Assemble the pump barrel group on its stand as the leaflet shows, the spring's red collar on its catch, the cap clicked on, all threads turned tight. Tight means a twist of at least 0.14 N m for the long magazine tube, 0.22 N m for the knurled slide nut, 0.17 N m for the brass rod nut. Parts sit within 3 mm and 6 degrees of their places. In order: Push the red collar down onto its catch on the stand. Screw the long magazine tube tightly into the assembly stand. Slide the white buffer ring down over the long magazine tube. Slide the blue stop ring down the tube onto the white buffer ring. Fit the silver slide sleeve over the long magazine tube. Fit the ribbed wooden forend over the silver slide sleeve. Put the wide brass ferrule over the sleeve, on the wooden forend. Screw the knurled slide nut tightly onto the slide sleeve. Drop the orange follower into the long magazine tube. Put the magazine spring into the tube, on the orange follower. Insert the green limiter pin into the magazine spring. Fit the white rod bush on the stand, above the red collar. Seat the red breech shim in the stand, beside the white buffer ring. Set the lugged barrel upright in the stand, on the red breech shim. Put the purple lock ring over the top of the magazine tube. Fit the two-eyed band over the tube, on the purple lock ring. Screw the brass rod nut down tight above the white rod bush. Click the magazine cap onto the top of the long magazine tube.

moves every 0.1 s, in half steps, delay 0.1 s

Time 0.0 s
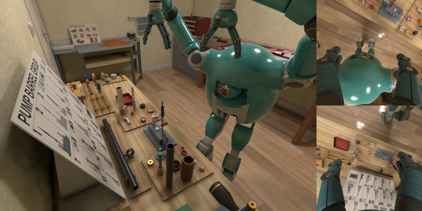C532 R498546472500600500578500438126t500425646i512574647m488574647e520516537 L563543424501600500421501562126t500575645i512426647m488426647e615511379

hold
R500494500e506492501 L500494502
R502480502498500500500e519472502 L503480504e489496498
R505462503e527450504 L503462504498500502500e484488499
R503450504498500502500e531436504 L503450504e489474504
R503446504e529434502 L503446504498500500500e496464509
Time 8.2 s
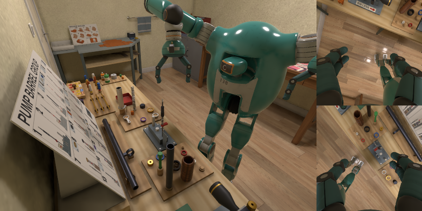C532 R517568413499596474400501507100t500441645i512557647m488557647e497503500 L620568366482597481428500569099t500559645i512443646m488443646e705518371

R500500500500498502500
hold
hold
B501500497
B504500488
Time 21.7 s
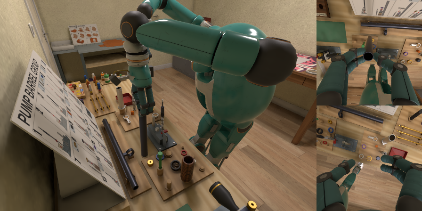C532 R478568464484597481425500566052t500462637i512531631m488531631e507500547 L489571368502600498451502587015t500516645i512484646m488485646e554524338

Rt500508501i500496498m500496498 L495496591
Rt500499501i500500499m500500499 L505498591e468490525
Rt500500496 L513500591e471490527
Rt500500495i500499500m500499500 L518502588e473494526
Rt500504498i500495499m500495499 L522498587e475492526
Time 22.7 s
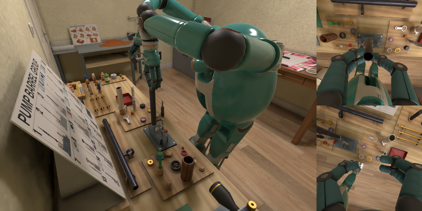C532 R478568464484597481425500566044t500469629i512530631m488530631e507500547 L497575413501600498452502588015t500516645i512484646m488485646e538523352

L516530529
L510526516
L506520507
L503512504
L502506502
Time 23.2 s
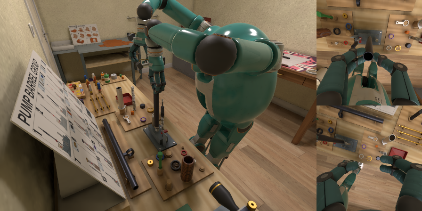C532 R478568464484597481425500566044t500469629i512530631m488530631e507500547 L500581417501600499452502588015t500516645i512484646m488485646e536526354

hold
hold
hold
hold
hold
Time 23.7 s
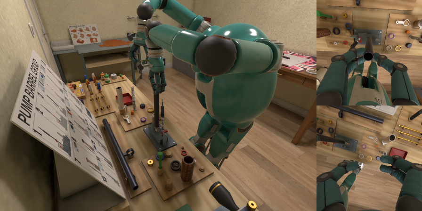C532 R478568464484597481425500566044t500469629i512530631m488530631e507500547 L500582417501600499452502588015t500516645i512484646m488485646e536526353

hold
hold
hold
hold
hold
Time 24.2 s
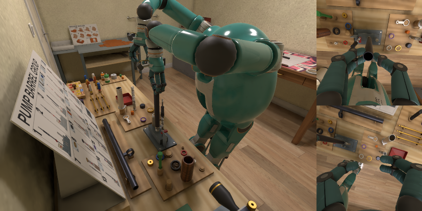C532 R478568464484597481425500566044t500469629i512530631m488530631e507500547 L500582417501600499452502588015t500516645i512484646m488485646e536526353

L500500498
L501502496
Li500517493m500514495
L502500498
L500502498
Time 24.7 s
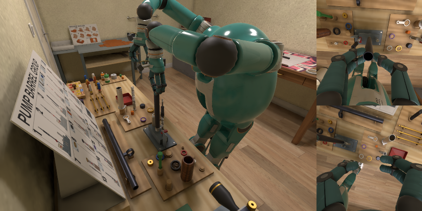C532 R478568464484597481425500566044t500469629i512530631m488530631e507500547 L500582417501600499452502588015t500516645i512484646m488485646e536526353

L500506498
L500506500
L500506500
L500504500
hold
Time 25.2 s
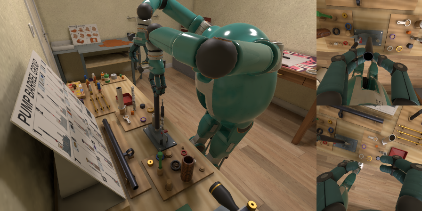C532 R478568464484597481425500566044t500469629i512530631m488530631e507500547 L500584416501600499452502588015t500516645i512484646m488485646e536527353

hold
L501504504
L502508508
hold
hold
L500502500502500502500t500482492i500515494m500513495
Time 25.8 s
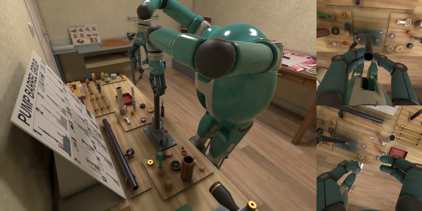C532 R478568464484597481425500566044t500469629i512530631m488530631e507500547 L500585417501600499452502588015t500516645i512484646m488485646e536528353

L500500500502506502500t500484493i500514495m500512496
L500500500502540502500t500485494i500513495m500511496
L500500500500578500500t500486494m500510496
L502500500500596500500i500512495
L502502500500600502500t500487495m500509497e500506498
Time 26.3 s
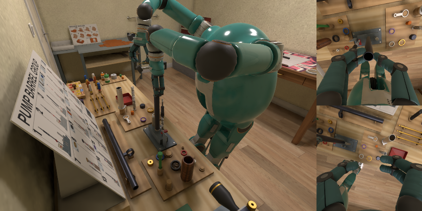C532 R478568464484597481425500566044t500469629i512530631m488530631e507500547 L500585417501600500489500599015t500517645i512484646m488485646e536530352

L500500498500598502500
L500500498498600500500
L500500500498600500500
L500500500500600502500
L500500498500598502500i500511496
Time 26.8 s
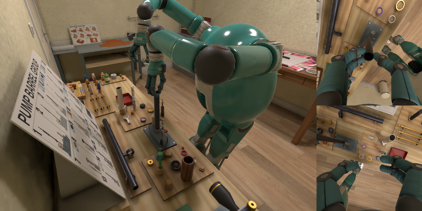C532 R478568464484597481425500566044t500469629i512530631m488530631e507501547 L501585417501600500567500574015t500517645i512484646m488485646e536532352

L500502498498598500500e500506498
L498502498498600500500
L498500498500598500500
L498500498500598500500
L498502498498600502500
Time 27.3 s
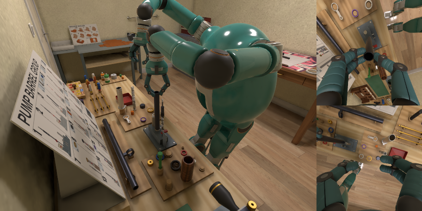C532 R478568464484597481425500566044t500469629i512530631m488530631e506501547 L501585417501600500598500482015t500517645i512484646m488485646e536535352

L498500500498600502500e500504500
L498502500500594500500t500490496i500508497m500506498
L498502500500560500500t500497499i500503499m500502499
L500502500500514500500t500501500i500499500m500499500
L500502500500460500500t500502500i500498500m500498500
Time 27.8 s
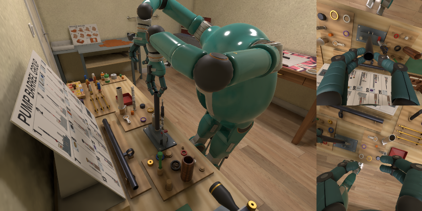C532 R478568464484597481425500566044t500469629i512530631m488530631e507501547 L500585416500600500561500421017t500518645i512484646m488485646e535536352

L500502500500414500500
L500502502502394500500
L502500502502392500500e502486500
L502498502502392498500
L500498502502392498500
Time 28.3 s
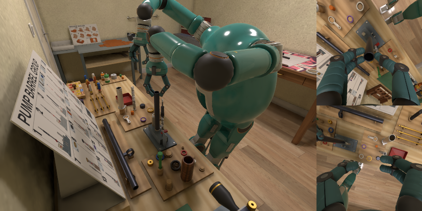C532 R478568464484597481425500566044t500469629i512530631m488530631e506501547 L501586417500600500598500482021t500520645i512482646m488483646e536534351

L498500500502392500500
L500500500500392500500
L500500502500392498500e500484502
L500500502502392498500
L498500500502392500500
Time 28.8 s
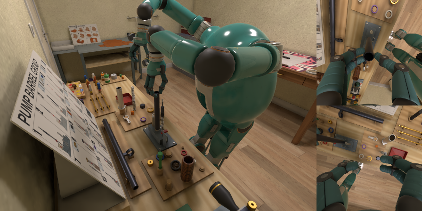C532 R478568464484597481425500566044t500469629i512530631m488530631e506501547 L501585417501600500559500580021t500520645i512482646m488482646e536531352

L498500500500392500500
L498500502500392500500
L498500502502390500500
L500500500502390500500e504484501
L500500500502392498500
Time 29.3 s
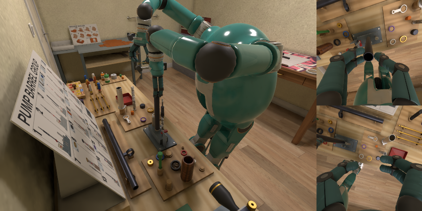C532 R478568464484597481425500566044t500469629i512530631m488530631e506501547 L500585417500600500462500592021t500520645i512482646m488482646e536528352

L498500500502392498500
L498502500500392498500
L498498500500392500500
L500498498502392500500i500501500
L500500498502392500500e504482501
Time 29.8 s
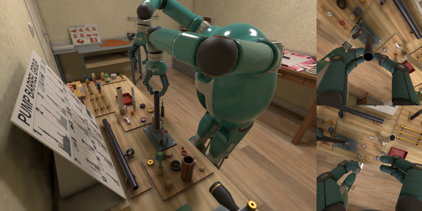C532 R478568464484597481425500566044t500469629i512530631m488530631e507501547 L500585417500600500401500516021t500520645i512481646m488482646e537525352

L500502498500392500500
L500500498500392498500
L500500500502392498500
L500500500502392500500
L500500498502390500500
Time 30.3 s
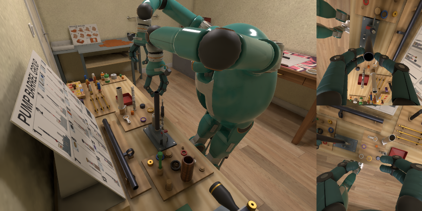C532 R478568464484597481425500566044t500469629i512530631m488530631e506501547 L500585417500600500434500425021t500520645i512482646m488482646e538522353

L502500498500390500500e505480503
L502500500500400500500t500496500i500499500m500502500
L500500500502436500500t500495498i500503499m500503499
L500500500502484498500t500490496i500507498m500507498
L500500500500540500500t500486494i500511496m500510496
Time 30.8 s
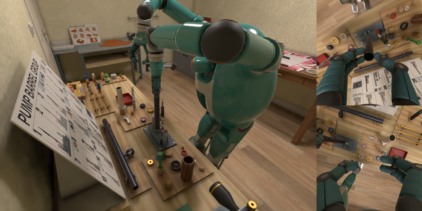C532 R478568464484597481425500566044t500469629i512530631m488530631e506501547 L500585416500600500508500400018t500518645i512482646m488484646e539519353

L498500502498586500500
L498500502498606500500i500511496m500509497
L500500502500608500500
L500498502500610502500e500508498
L500498502498608502500i500510497
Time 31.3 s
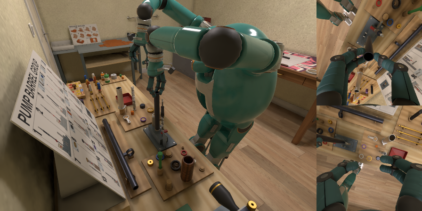C532 R478568464484597481425500566044t500469629i512530631m488530631e507501547 L500586417501600500439501420016t500517644i512483646m488486645e538522353

L500498502498608502500
L500500502498608500500
L500500500498608500500
L500500500500610500500
L500500500500608502500e500508498
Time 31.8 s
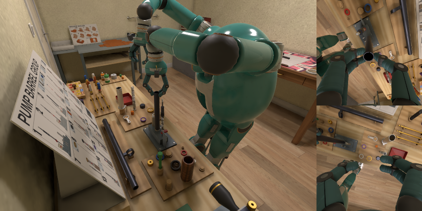C532 R478568464484597481425500566044t500469629i512530631m488530631e507500547 L500586417500600500402500520016t500517644i512483646m488485645e537526353

L500500500498608502500
L500498500498608502500
L500500500498608500500
L500500500500610500500
L500498500500610502500
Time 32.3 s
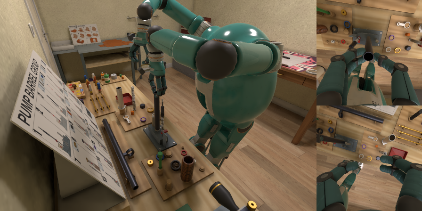C532 R478568464484597481425500566044t500469629i512530631m488530631e507501547 L500586417501600500465501594016t500517644i512483646m488485646e536529352

L500500500500610502500e502506498
L500500498498610502500
L500498498498608502500
L500500500500608500500
L498500500500610500500
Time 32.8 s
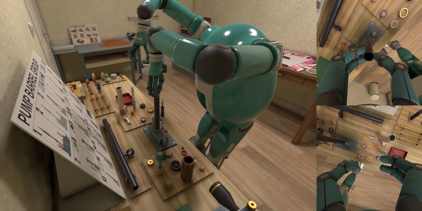C532 R478568464484597481425500566044t500469629i512530631m488530631e507500547 L501586417500600500561500579016t500517644i512483646m488485646e536532352

L498500498500610500500
L500500500498608502500
L498500500498608502500e500502500
L498500500500610500500
L498498500500608500500
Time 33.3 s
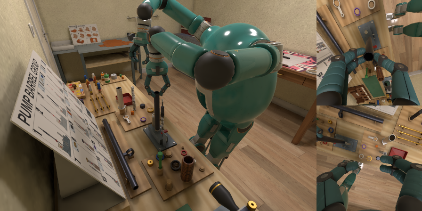C532 R478568464483597481425500566044t500469629i512530631m488530631e507500547 L501586416500600500599500488016t500517645i512484646m488486646e536534351

L498500500498608500500
L498500500498602502500
L500500500500564500500
L500500500500522500500
hold
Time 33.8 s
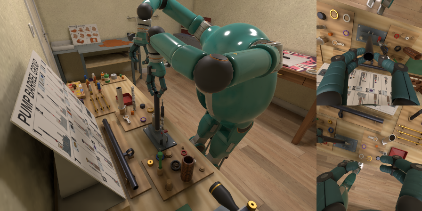C532 R478568464484597481425500566044t500469629i512530631m488530631e507500547 L500586416500600500562500421016t500517644i512484646m488486646e536537352

hold
L500498500500502500500t500491497i500508497m500506498
L500498500500494500500t500497499i500503499m500502499
L500500500500456500500t500501500i500499500m500499500
L502500500500414498500m500499500
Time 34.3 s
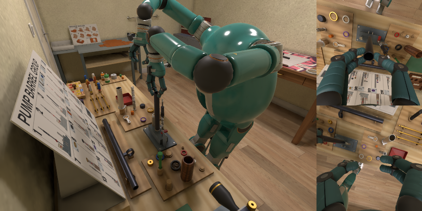C532 R478568464484597481425500566044t500469629i512530631m488530631e507500547 L500586416500600500566500425017t500518645i512483646m488485646e536536352

L502500500502396498500i500499500e502486498
L502500502502392500500
L502500502500392500500
L500498502500392500500
L500500502502392500500
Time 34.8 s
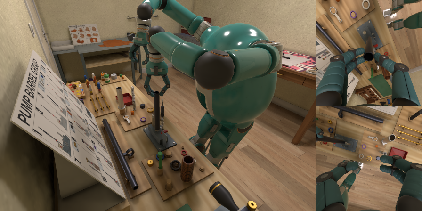C532 R478568464484597481425500566044t500469629i512530631m488530631e506501547 L501586417500600500599500512020t500519645i512482646m488483646e536534352

L500500502502390500500
L498500500502392498500e502486502
L498500502502392498500t500499499m500502499
L498500502502390500500
L498502502500390500500
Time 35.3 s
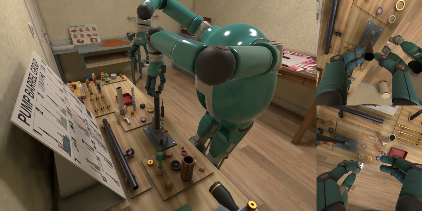C532 R478568464483597481425500566044t500469629i512530631m488530631e507500547 L501586417500600500542500591020t500519645i512482646m488483646e536531352

L498500500500392500500
L498498500502394500500e502484502
L498498500502392500500
L498500500502390498500
L498500500502392498500m500503499
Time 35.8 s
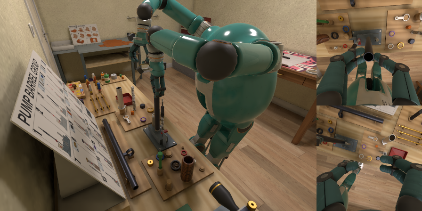C532 R478568464484597481425500566044t500469629i512530631m488530631e507501547 L500586417500600500453500588020t500519644i512482646m488483646e536528352

L498500500500392500500t500499500
L498500500500392500500
L498500498502392500500m500504499e502484502
L498500498502390498500t500499500i500501500
L500500498502392498500
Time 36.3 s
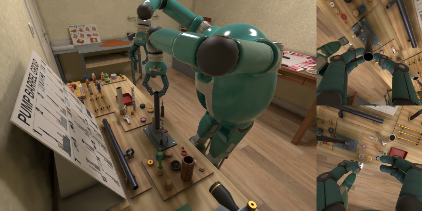C532 R478568464484597481425500566044t500469629i512530631m488530631e506501547 L500586417500600500400500496019t500519644i512481646m488483646e537525353

L500500498500390500500
L499500496500390500500
L500500498502392500500e506482501
L500500498502390500500i500502499
L502500498502390498500
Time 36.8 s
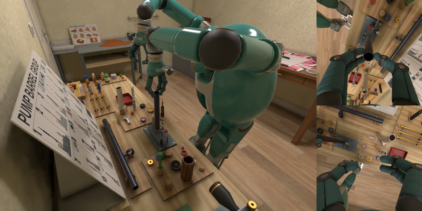C532 R478568464483597481425500566044t500469629i512530631m488530631e507500547 L500586417500600500451500413019t500519644i512481646m488484645e538521353

L502500498502400498500t500499500m500501500
L502500498500436500500t500494498i500505499m500504499
L500500500500482500500t500489496i500509498m500508498
L498500500500540500500t500487495i500510497m500510497
L498500500498586500500i500510497m500510497
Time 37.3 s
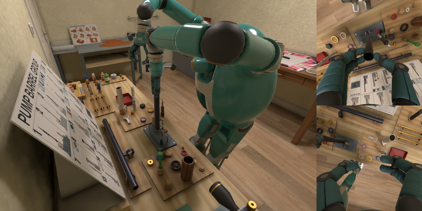C532 R478568464484597481425500566044t500469629i512530631m488530631e507501547 L500586416500600500502500400016t500517644i512483646m488485646e538520353

L498500500498604500500t500487495i500511496
L498500502498608500500e498508500
L500500502500610500500t500492498i500508498m500506498
L500500500500610502500
L500500500498608502500t500492497
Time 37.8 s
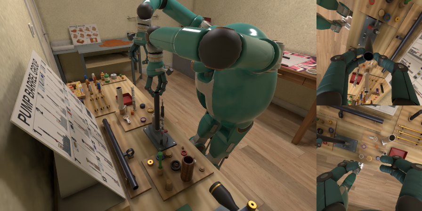C532 R478568464483597481425500566044t500469629i512530631m488530631e507500547 L500586417501600500418501443016t500517645i512483646m488486646e538524353

L500500500498608500500
L500502502498608500500t500490496i500509497m500508497
L500502500498608502500t500489496i500510497m500509497e498508498
L500500500500608502500t500488495i500511496m500510496
L500500500500610500500
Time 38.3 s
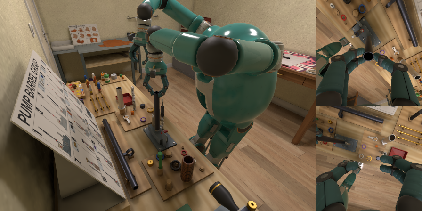C532 R478568464484597481425500566044t500469629i512530631m488530631e506501547 L500586417500600500408500539016t500517645i512483646m488486646e537527352

L500500500498610500500
L500500500498608502500
L500500500500608502500e502506498
L500500498500610502500
L500500498500608502500
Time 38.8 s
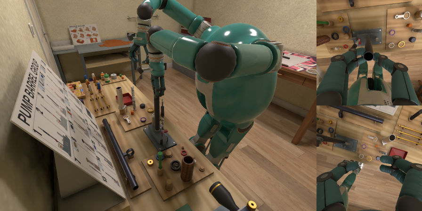C532 R478568464483597481425500566044t500469629i512530631m488530631e507500547 L501586417500600500486500599015t500517645i512483646m488486646e536530352

L500500498498608502500
L500500498498608502500
L500500498498608500500
L498500498500610500500
L498500498500610500500t500489496i500509497m500507498e500504498
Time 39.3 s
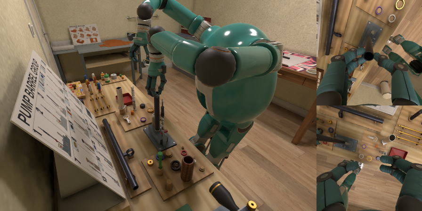C532 R478568464484597481425500566044t500469629i512530631m488530631e507500547 L501586417500600500576500565015t500517645i512483646m488486645e536533352

L500500498498608502500t500491496i500507497m500506498
L500500500498608502500t500489496i500508498m500507498
L498500498500608500500t500491497i500507498m500506498
L498500498500608500500t500492497
L498500500498608500500
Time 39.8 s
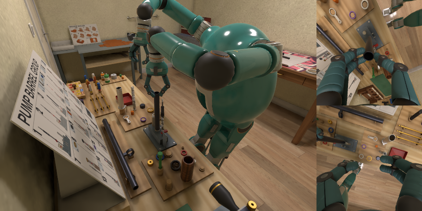C532 R478568464484597481425500566044t500469629i512530631m488530631e507501547 L501586416500600501595500469016t500517645i512483646m488486646e536536351

L498500500498602500500
L500502500500564500500
hold
L500500500500504500500
hold
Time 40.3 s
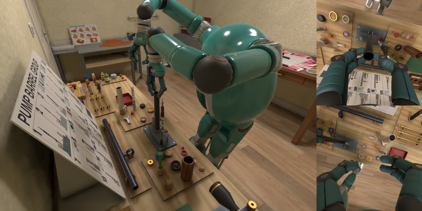C532 R478568464484597481425500566044t500469629i512530631m488530631e507501547 L500586416500600500561500421016t500517645i512483647m488486646e535537351

hold
Lt500494497i500506498m500504498
L500500500500494500500t500498499i500502499m500501499
L502500500500458500500t500501500i500499500m500499500e502490500
L502500500500416500500t500501500i500498500m500499500
L502500502502396500500t500501500
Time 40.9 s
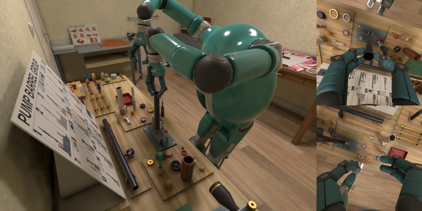C532 R478568464484597481425500566044t500469629i512530631m488530631e507500547 L500586416500600500577500436019t500519645i512482647m488484646e536536351

L502500502502392500500
L500500502500392498500
L500500502500390498500e500486502
L500500502502392500500
L500500502502392500500
